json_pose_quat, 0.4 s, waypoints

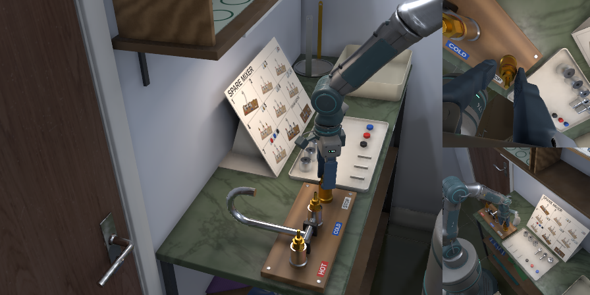R 419 196 89, 6 -4 -100, 85 -53 7, 38. Base. Camera -363 1015 924, 70 -45 -55, -58 -81 -8
{"arm": {"position": [0.419, 0.196, 0.089], "rotation": [0.032, 0.874, 0.485, 0.015], "gripper": 0.038}, "base": [0.000, 0.000, 0.000]}

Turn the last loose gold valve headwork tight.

{"arm": {"position": [0.424, 0.207, 0.089], "rotation": [0.022, 0.657, 0.753, 0.026]}}
